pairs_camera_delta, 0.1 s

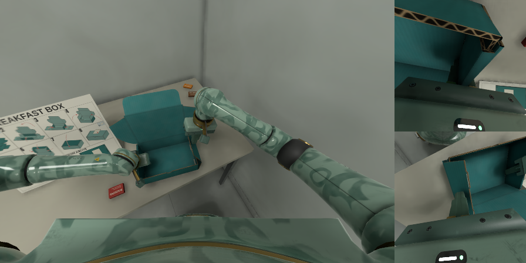R -13 37 547, -23 60 77, -93 8 -35, 0. L -261 144 619, -12 22 97, -96 22 -17, 9. Base. Head 0 54. Camera 611, 0 -58 -81

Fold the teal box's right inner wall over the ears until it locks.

R: position x=-20 y=+4 z=-5 rotation rx=+2.5 ry=+6.5 rz=-4.7 grip=+13 | L: position x=+0 y=+0 z=+0 rotation rx=+0.0 ry=-0.3 rz=+0.2 grip=-3 | base forward=+0 left=+0 turn_left=+0.0
